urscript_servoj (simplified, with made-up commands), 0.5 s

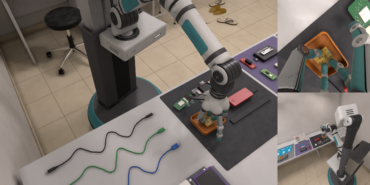R joints 12 39 75 -2 67 -88, 680 -136 27, -2 -3 -100, 21 98 -4, 26, tips 0 -21 145, 89 -29 145, 11 18 145, -11 18 144, -90 -29 145. Torso joints 536. Base. Camera 884 -683 811, -48 44 -76, 70 71 -3
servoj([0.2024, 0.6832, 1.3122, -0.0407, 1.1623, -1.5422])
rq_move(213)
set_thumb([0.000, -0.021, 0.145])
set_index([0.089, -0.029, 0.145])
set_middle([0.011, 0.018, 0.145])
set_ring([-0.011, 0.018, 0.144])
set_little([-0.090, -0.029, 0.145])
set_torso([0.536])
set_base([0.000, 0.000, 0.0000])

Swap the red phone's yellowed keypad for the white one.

servoj([0.2015, 0.6890, 1.3205, -0.0410, 1.1471, -1.5408])
set_thumb([0.000, -0.023, 0.145])
set_index([0.102, -0.033, 0.138])
set_middle([0.014, 0.019, 0.145])
set_ring([-0.014, 0.019, 0.145])
set_little([-0.103, -0.033, 0.137])
